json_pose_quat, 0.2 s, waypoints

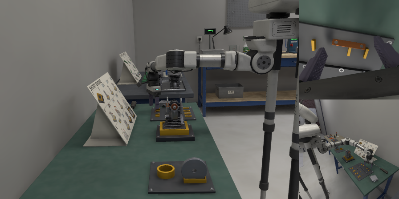R 720 -343 869, 0 0 -100, 39 -92 0, 84. Base. Camera 666 1247 1290, 5 -97 -23, -100 -4 -4
{"arm": {"position": [0.720, -0.343, 0.869], "rotation": [0.001, 0.980, 0.200, 0.002], "gripper": 0.084}, "base": [0.000, 0.000, 0.000]}

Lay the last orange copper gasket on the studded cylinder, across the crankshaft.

{"arm": {"position": [0.722, -0.344, 0.867], "rotation": [0.001, 0.999, 0.049, 0.002]}}
